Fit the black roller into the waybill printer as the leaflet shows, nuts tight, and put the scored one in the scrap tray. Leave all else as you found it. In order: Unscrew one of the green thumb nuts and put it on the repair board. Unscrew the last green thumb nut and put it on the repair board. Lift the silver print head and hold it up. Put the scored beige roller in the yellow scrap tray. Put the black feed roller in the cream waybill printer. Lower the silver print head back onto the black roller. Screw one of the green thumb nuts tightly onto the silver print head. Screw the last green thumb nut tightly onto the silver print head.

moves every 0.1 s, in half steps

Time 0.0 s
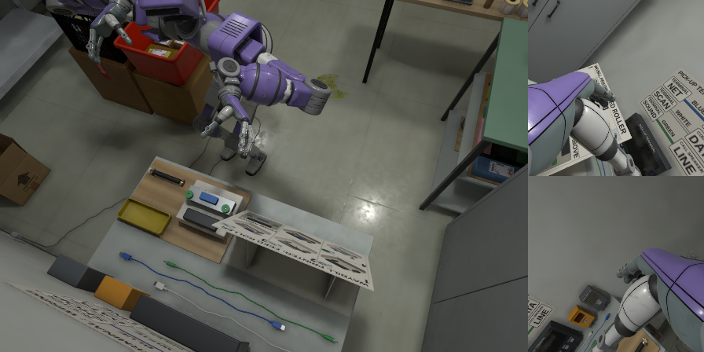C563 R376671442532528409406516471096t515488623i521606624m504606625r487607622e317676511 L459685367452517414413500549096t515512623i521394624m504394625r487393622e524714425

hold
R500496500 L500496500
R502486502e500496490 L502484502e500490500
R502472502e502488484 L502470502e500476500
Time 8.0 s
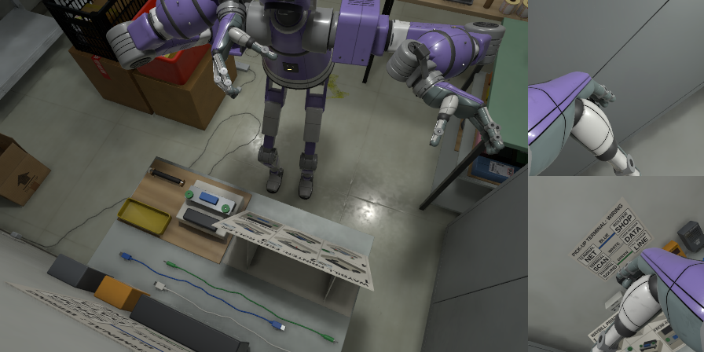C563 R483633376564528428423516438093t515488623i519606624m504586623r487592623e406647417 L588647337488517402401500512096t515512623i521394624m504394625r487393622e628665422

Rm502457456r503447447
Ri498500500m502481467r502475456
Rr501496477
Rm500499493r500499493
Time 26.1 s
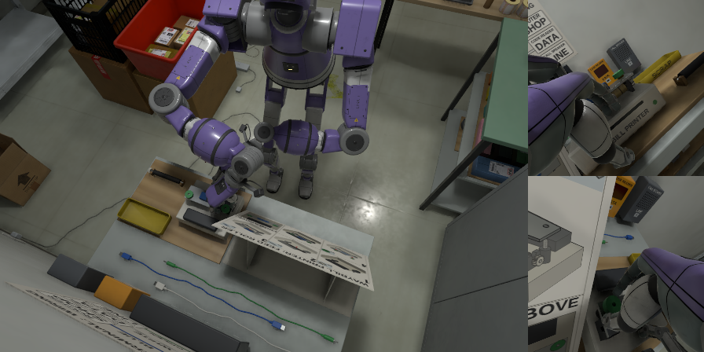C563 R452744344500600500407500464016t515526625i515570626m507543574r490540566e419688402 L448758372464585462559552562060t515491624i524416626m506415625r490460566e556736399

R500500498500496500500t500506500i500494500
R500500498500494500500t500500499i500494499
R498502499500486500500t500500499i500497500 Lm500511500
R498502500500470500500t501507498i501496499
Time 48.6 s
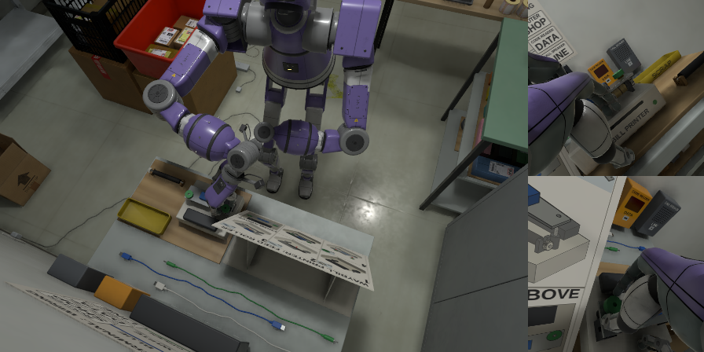C563 R452744344501600499411500454019t516523625i515571625m506544574r490540566e416688404 L448758372464585462559552562060t515491624i524415626m506415625r490460566e556736399

R500502502
Lm500510500
R500502500502500500500
R500502500t499504500i500497500
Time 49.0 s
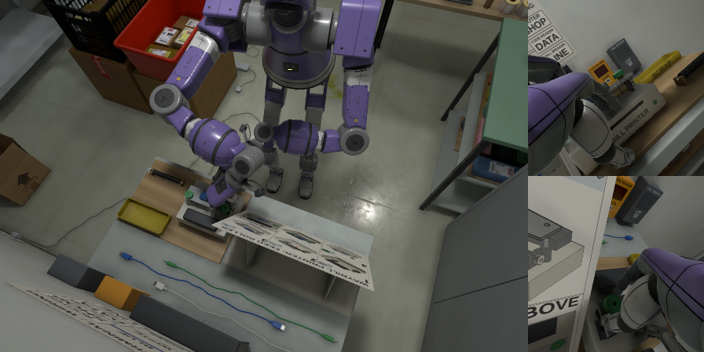C563 R452744345500600500407500464019t516523625i515571625m506544574r490540566e419689402 L448758372464585462559552562060t515491624i524415626m506416625r490460566e556736399

Rt499507500i500495500
R498500499500498500500i500495500
R500500498500496500500t500506500i500494500 Lm500510499
R500500498500494500500t500502499i500498500
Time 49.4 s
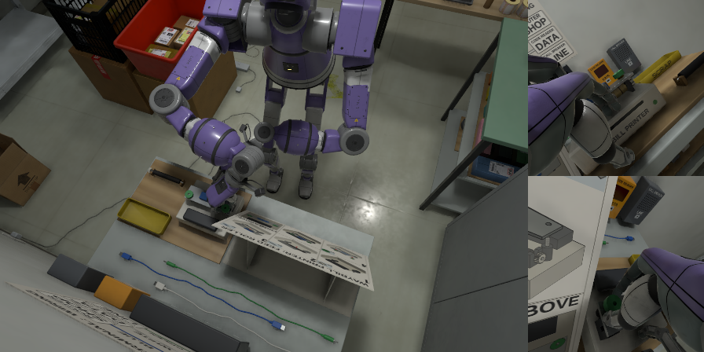C563 R452744345500600500408500462013t515528625i515567626m506544574r490540566e419689403 L448758372464585462559552562060t515491624i524415626m506415625r490460566e556736399

R500500500500486500500t501507498i501494499m500500499
R498500500500474500500t501511497i501490497m500500497r500500498
R498500499502442500500t501513496i502488496r500500497e457482529
R500500498502410500500m500500497
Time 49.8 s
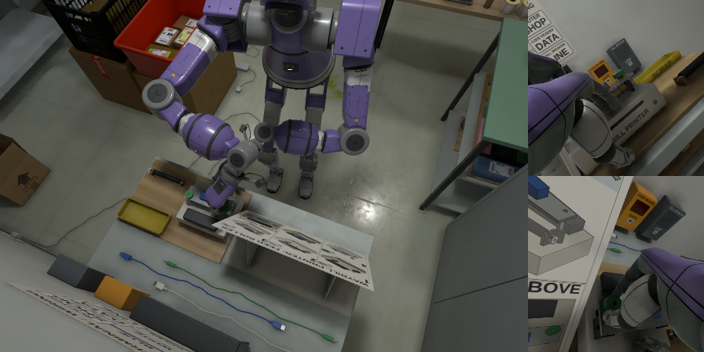C563 R452744344499600501425500434011t516529625i515565625m506544572r490540563e414687406 L448758372464585462559552562060t515491624i524415626m507416625r490460566e556736399

R500500500500394498500t500514496i502488497m500500497r500500497e426476561
R500500500500390498500m500500497r500500497
R500500500500390498500t500513497m500500497
R500500500500388498500m500500497r500500497e455476554
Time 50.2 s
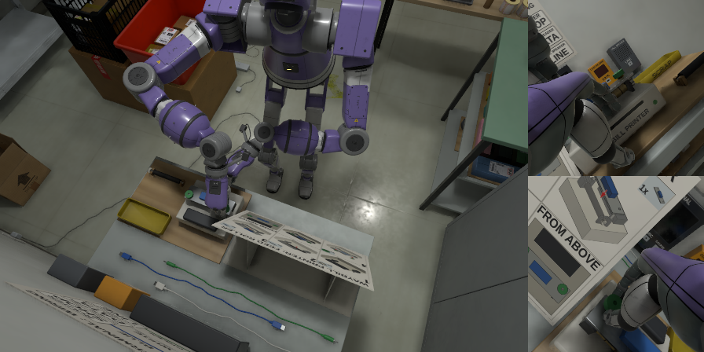C563 R452744345499600501496501400010t515530624i515566626m507544568r490540560e400683418 L448758372464585462559552562060t515491624i524415626m506416625r490460566e556736399

R500500500500402498500
R500500498500416498500t500512497m500500497r500501497e487474515
R500502498501426498500
R500500498501428498500m500500497
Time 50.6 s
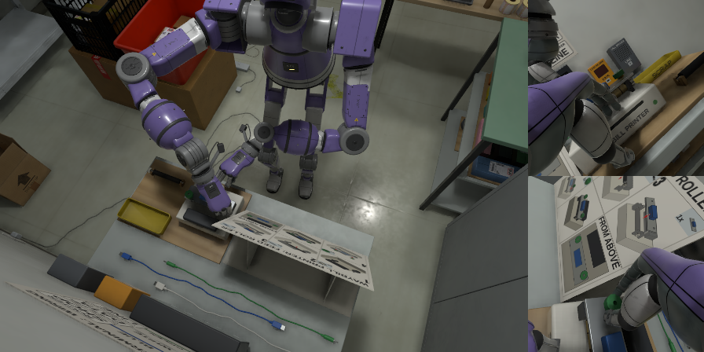C563 R452744345499600501555501416010t515530625i515566626m507544565r490541557e396678423 L448758372464585462559552562060t515491624i524415626m506416625r490460566e556736399

R500500498500428498500m500501498r500501499
R500502498500428500500e515534484
R500502498500416500500 Lm500509500
R500502500500402500500r500502499
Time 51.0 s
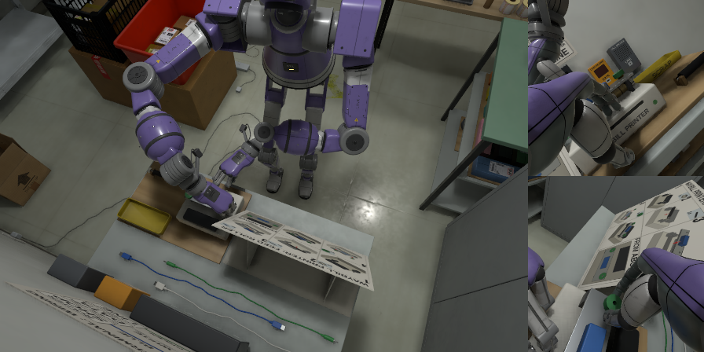C563 R452744344499600500592501461011t515530625i515566626m507545563r490542556e399683419 L448758372464585462559552562060t515491624i524415626m506415625r490460566e556736399

R500502500500394500500
R500502500500390500500
R500502500502388500500
R502502500502388501500e618486417
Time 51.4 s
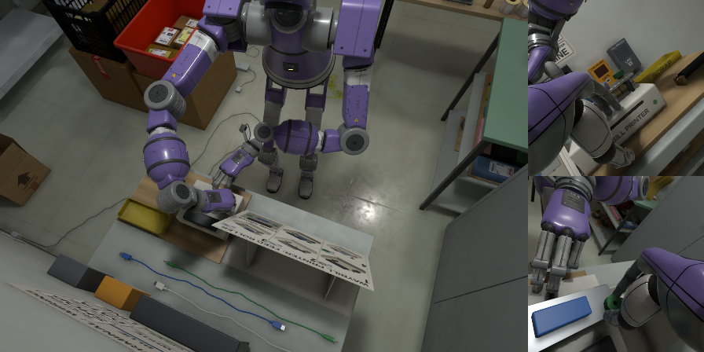C563 R452744344501600499592499540011t515529625i515565625m507545563r490543556e416687404 L448758372464585462559552562060t515491624i524415626m506415625r490460566e556736399

R502500500500420502500
R500500500500464502500
hold
hold
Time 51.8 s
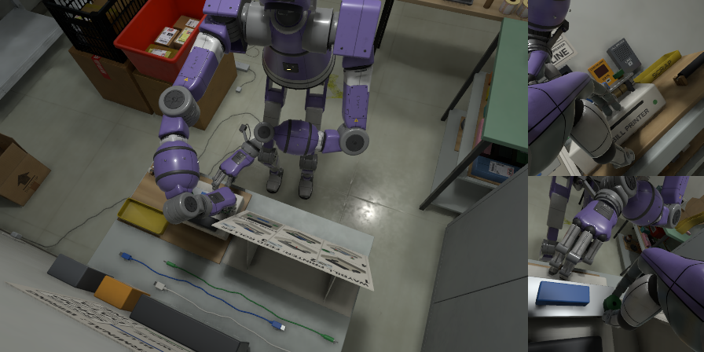C563 R452744344502600499579499562011t516529625i515565625m507545563r490543556e428685397 L448758372464585462559552562060t515491624i524415626m506415625r490460566e556736399

R500502500501510504500t499512497i502490497 Lm500510500
R500502500501526504500t500505499i501495499
R498502500500556502500t501500500i500501500
R498502500500584500500t501499500e410504561
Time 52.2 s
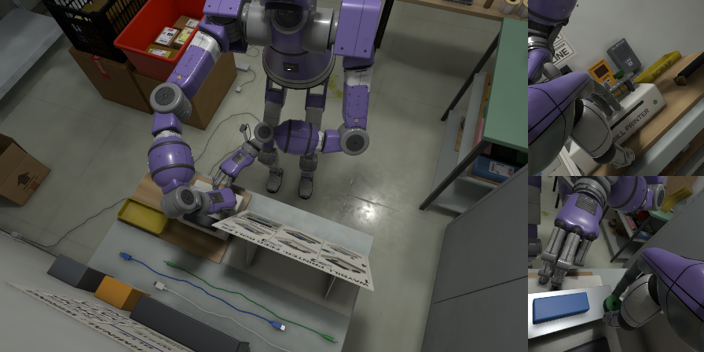C563 R452744344499600500593501537013t515527625i516566626m507545563r490543556e421686401 L448758372464585462559552562060t515491624i524415626m507415625r490460566e556736399

R498502500500598498500t501499500i499502500
R498502500500602498500t501498500i500502500
R498500499500600498500t501497500i500504500e428486570
R498500499498598499500t500496500i500504500m500499505r500498504
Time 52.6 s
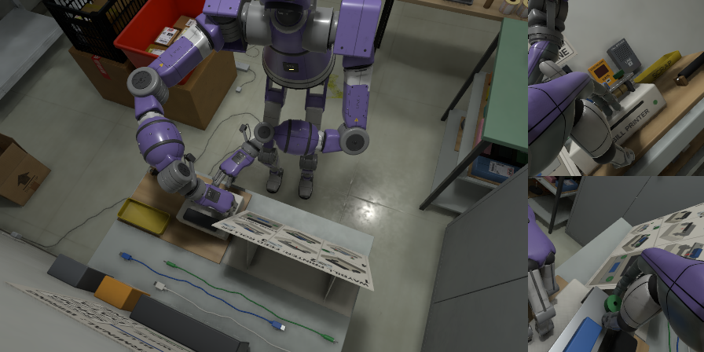C563 R452744344499600500593501464018t516525625i515569626m507545563r490543556e403685415 L448758372464585462559552562060t515491624i524415626m506416626r490460566e556736399

R500500498498588499500i500502500m500500506r500497506
R500500500500578498500t500499499m500500506r500498507 Lm499509499
R500500500500572498500t500500499m500500506r500499506
R500500500500572500500m500499504r500500504
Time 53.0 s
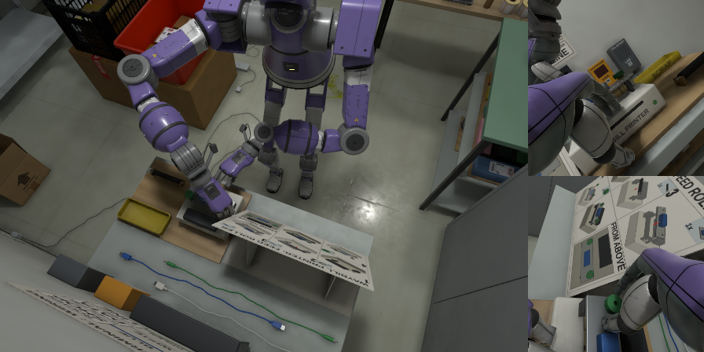C563 R452744345499600500558501419020t516523624i515570626m507544571r490541564e396679422 L448758372464585462559552562060t515491624i524415626m506416625r490460566e556736399

R500500500500572500500m500499504r500500503
R500500498500580500500
R499500496498592500500
R499500496498598500500
